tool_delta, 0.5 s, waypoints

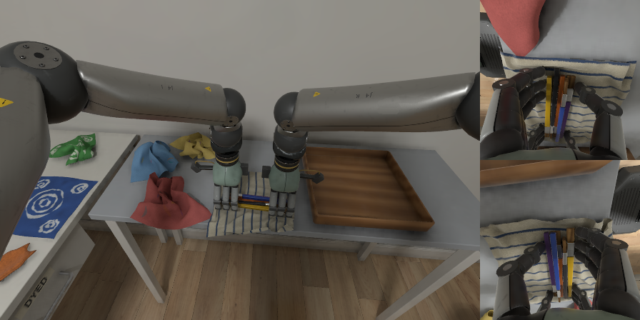R 113 533 428, 0 100 0, -11 0 -99, 48, tips 0 -34 145, 23 32 147, 0 32 147, -23 32 146. L -32 533 449, 0 100 0, 12 0 99, 46, tips 0 33 145, 23 -31 147, 0 -31 146, -23 -31 147. Base. Camera 551, 0 66 76, 100 0 0

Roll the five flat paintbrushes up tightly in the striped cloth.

R501502502500500500501t500501500i500500500m500500500r500500500 L500500502500500500501t500499499i500500500m500499500r500500500 B501500500
